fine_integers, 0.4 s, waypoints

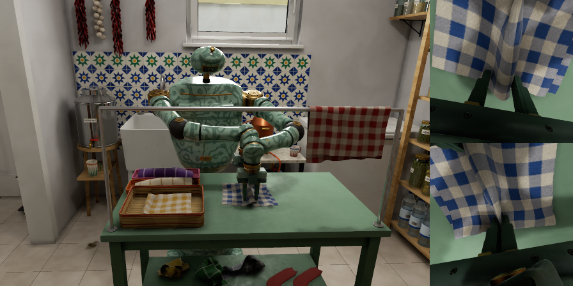R 415 166 49, 0 -1 -100, 0 -100 1, 3. L 531 172 29, -1 1 -100, -1 100 1, 35. Base. Camera 1602 -26 596, -95 5 -30, 4 100 2
41460,16584,4933,31343,-16,-42,331,53102,17245,2863,80,-31322,-93,3490,0,0,0

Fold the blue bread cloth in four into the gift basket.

41455,16583,4936,31347,-15,-33,361,53062,17273,3412,80,-31320,-93,2489,-7,-11,0
